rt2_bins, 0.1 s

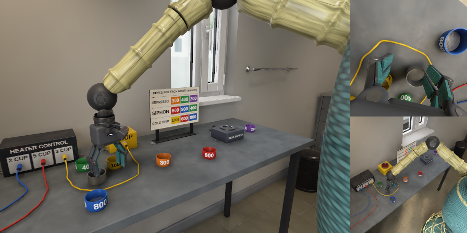R 720 198 56, 1 0 -100, -8 100 0, 82. Base. Camera 125 423 376, 73 -64 -24, -66 -75 0

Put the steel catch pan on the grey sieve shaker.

0 132 135 127 128 128 128 69 128 128 128
